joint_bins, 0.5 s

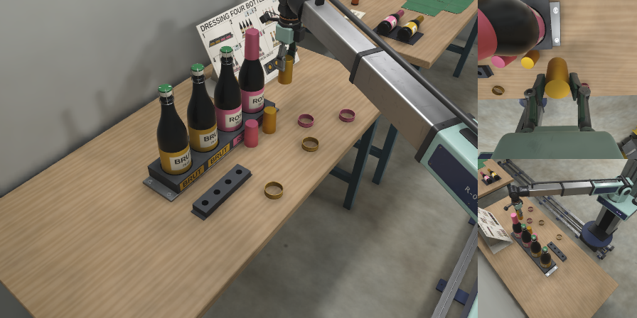R joints 27 96 227 227 0 -96 -27, 861 -411 210, 0 0 -100, 0 -100 0, 44. Torso joints 589. Camera 263 581 911, 44 -56 -70, -78 -62 0

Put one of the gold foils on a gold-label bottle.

108 145 117 117 128 111 148 100 128
